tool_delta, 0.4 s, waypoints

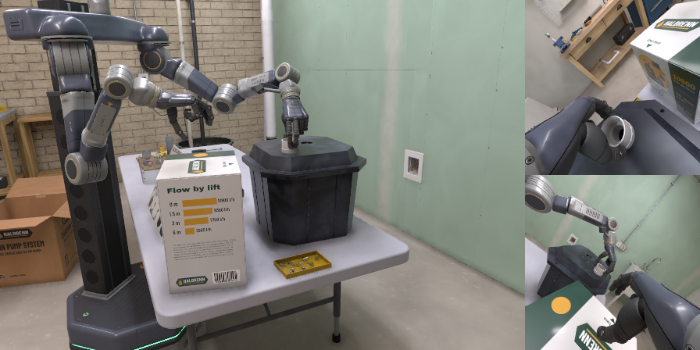R -195 172 1085, 38 91 18, 82 -42 38, 67, tips 15 6 125, 24 88 125, 7 87 125, -10 40 66, -21 39 59. L 82 253 1244, -1 100 1, -12 -1 99, 52, tips 16 -14 125, 23 -81 126, 6 -81 125, -10 -41 61, -22 -40 55. Base. Camera 1107, -1 28 96, 100 4 0

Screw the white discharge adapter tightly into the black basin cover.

R500500500500500500501t501499499i500500501m499500500r500500500l500500500 L501500499501500536502t500502500i500498500m500498500r500500500l500500500 B500500500
